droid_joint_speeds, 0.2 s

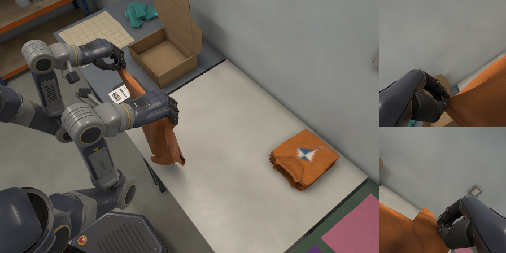R joints -34 42 3 130 -31 -113 3, 444 -87 422, 38 0 -93, 93 0 38, 0, tips 17 47 121, 22 57 126, 6 53 125, -13 49 122, -28 51 110. L joints 6 28 -8 138 1 -107 4, 443 192 380, 37 0 -93, -93 0 -37, 0, tips 17 -48 121, 22 -59 126, 5 -55 125, -13 -51 122, -27 -53 110. Torso joints 668. Base. Camera 267 -514 1046, 27 48 -83, 80 -60 -8

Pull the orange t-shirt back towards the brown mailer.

[0.12, 0.17, 0.08, 0.03, 0.09, -0.13, -0.19, 1.00, 0.000, 0.000, 0.000, 0.000, 0.000, 0.000, 0.000, 0.000, 0.000, 0.000, 0.000, 0.000, 0.000, 0.000, 0.000, -0.17, -0.10, -0.17, 0.00, -0.26, 0.08, 0.16, 1.00, 0.000, 0.000, 0.000, 0.000, 0.000, 0.000, 0.000, 0.000, 0.000, 0.000, 0.000, 0.000, 0.000, 0.000, 0.000, 0.000, 0.000, 0.000, 0.00]
